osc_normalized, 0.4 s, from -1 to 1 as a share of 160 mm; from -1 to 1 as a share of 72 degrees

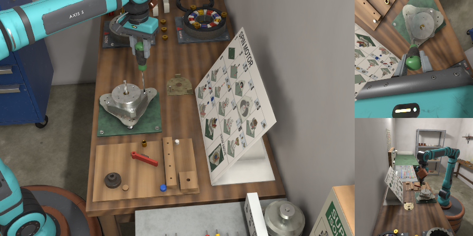R 581 111 1042, 0 0 -100, -63 77 0, 31. Camera 233 -841 1801, 30 62 -73, 89 -45 -1

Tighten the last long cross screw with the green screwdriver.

[-0.006, -0.005, 0.000, 0.000, -0.002, -0.643, 0.61]
